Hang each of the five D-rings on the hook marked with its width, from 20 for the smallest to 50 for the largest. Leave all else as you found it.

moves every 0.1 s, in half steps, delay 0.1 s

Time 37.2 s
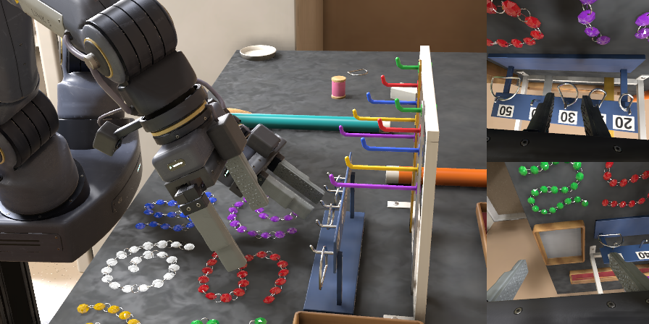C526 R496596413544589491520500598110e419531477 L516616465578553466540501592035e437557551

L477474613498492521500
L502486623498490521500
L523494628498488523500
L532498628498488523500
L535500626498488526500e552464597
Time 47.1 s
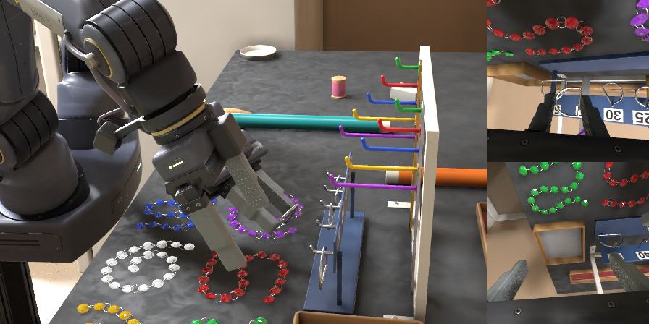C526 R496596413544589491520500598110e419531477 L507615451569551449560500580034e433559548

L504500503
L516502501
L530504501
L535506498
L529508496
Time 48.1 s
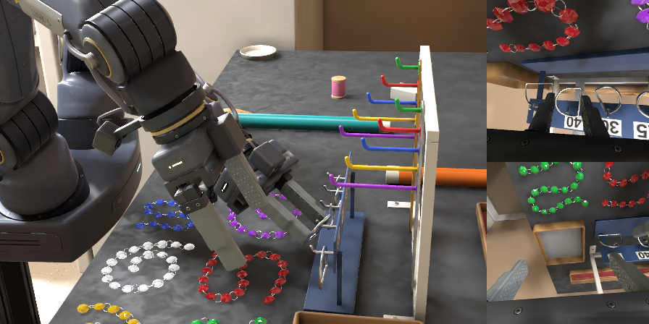C526 R496596413544589491520500598110e419531477 L517619450569552449559500580034e442566547

L500502504500500500500
hold
hold
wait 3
L498498505
hold
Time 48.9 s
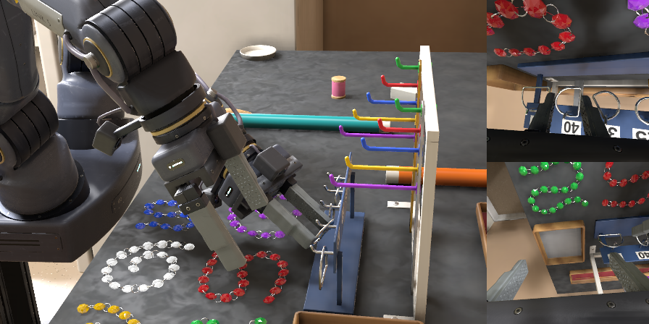C526 R496596413544589491520500598110e419531477 L518621450569551448560500580034e443567547

hold
L498498501
hold
L499498503500500500510
L497498504500500500509
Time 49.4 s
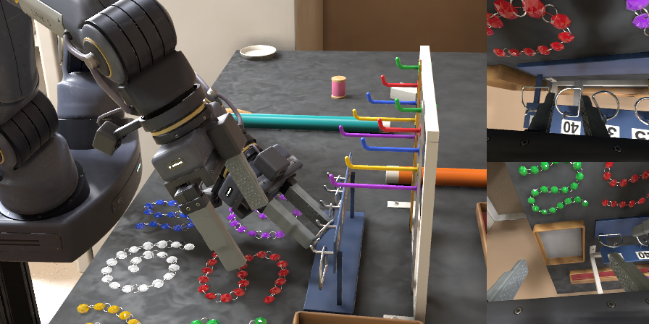C526 R496596413544589491520500598110e419531477 L518621450569551448560500580034e442567547

hold
hold
hold
hold
hold
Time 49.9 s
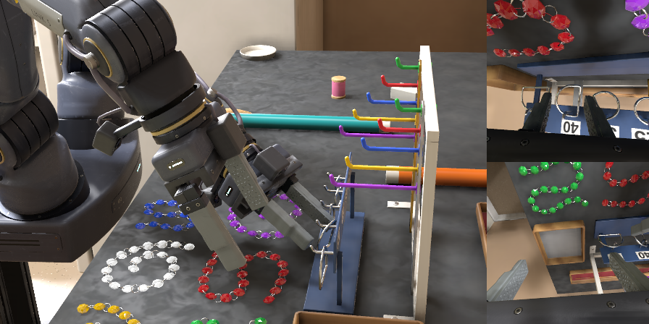C526 R496596413544589491520500598110e419531477 L518621450569551449560500580043e442567547

hold
hold
Le513504503
Le522502507
Le525502510
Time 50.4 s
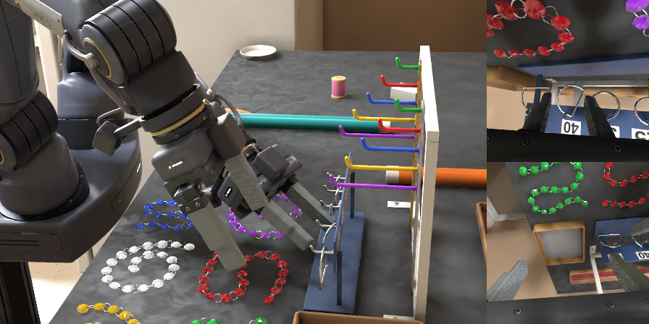C526 R496596413544589491520500598110e419531477 L518621450569552449560500580043e443567547

Le525504510
L489492505500500500540
L466480513500500500540e487468514
L447470532499500498540
L443464563499500498540
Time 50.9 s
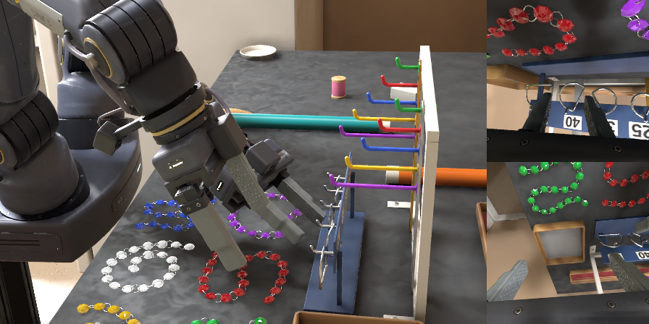C526 R496596413544589491520500598110e419531477 L513618452569551449560500580043e446563550

L452468590500500500540
L466474605501500502540
L475478614501498502540
L478480615e449438558
L479480617e459444564
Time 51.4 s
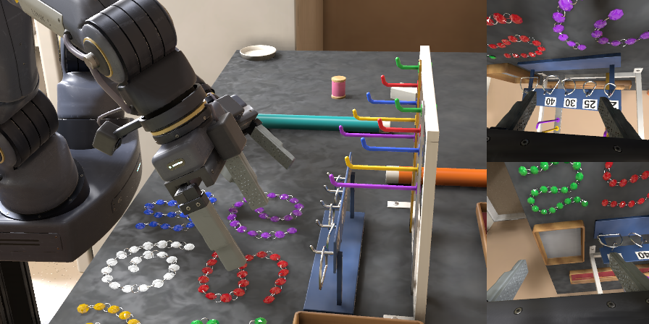C526 R496596413544589491520500598110e419531477 L503610478569551448560500580088e429540563

L480480614e471448571
L482482601e487456572
L489486580e498468562
L496490549e500484538
L498494521e498494514
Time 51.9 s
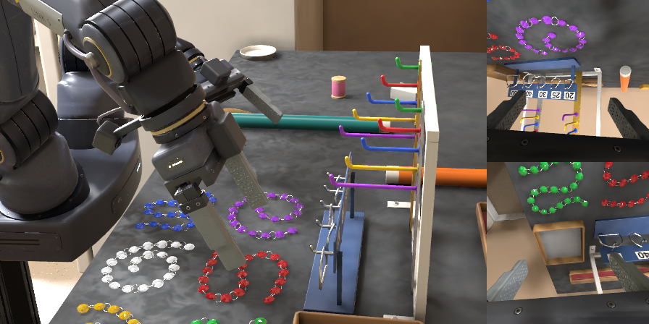C526 R496596413544589491520500598110e419531477 L499606504569551448560500580110e422527582

Le498498501
L499500503
hold
hold
hold
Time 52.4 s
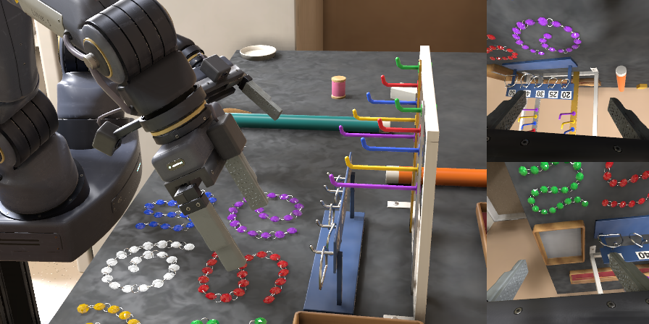C526 R496596413544589491520500598110e419531477 L499605505569551449560500580110e422526584

hold
hold
hold
hold
hold
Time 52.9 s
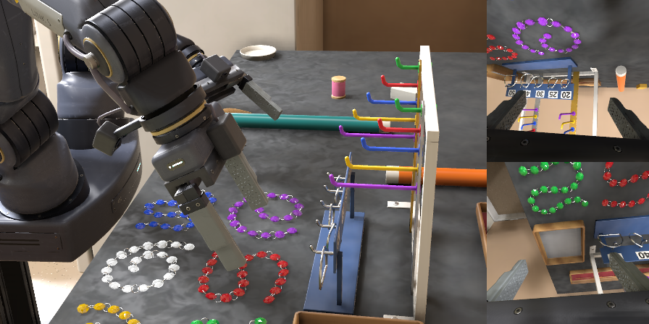C526 R496596413544589491520500598110e419531477 L499605505569552449560500580110e422526584

done
